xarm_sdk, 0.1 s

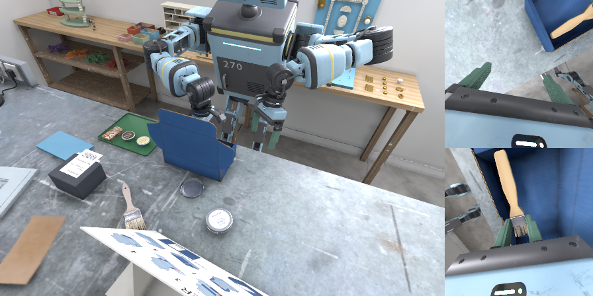R 535 2 77, 0 0 -100, 100 0 0, 30. L 505 218 143, 22 -5 -97, -69 -71 -12, 110. Base. Camera 1161 338 698, -67 -28 -69, -40 92 2
right.set_servo_cartesian([534.5, 1.7, 77.2, -179.9, -0.2, 89.8])
right.set_gripper_position(231)
left.set_servo_cartesian([505.5, 217.8, 143.2, -173.1, -11.2, -45.6])
left.set_gripper_position(848)
base.move(0.0, 0.0, 0.0)

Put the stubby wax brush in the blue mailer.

right.set_servo_cartesian([534.5, 1.7, 38.2, -179.9, -0.3, 89.9])
right.set_gripper_position(154)
left.set_servo_cartesian([505.8, 217.8, 143.0, -173.1, -11.2, -45.6])
left.set_gripper_position(850)
base.move(0.1, 0.0, 0.0)
